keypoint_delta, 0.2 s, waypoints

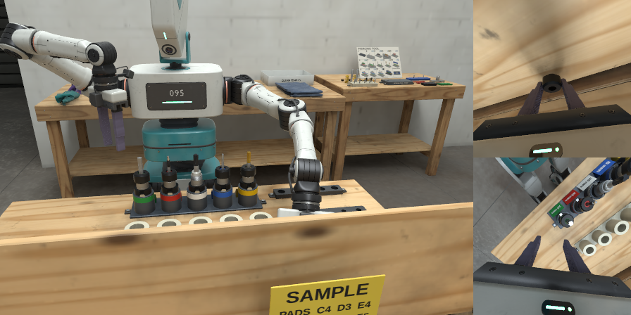R -362 371 973, 0 100 0, 76 0 -65, 59. L 152 564 602, -8 82 -57, 99 0 -13, 48. Base. Camera 611, 0 39 92, 100 -1 0

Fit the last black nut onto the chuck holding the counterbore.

R500500501500499500500499499 L487471529474499497496499507 B500500500
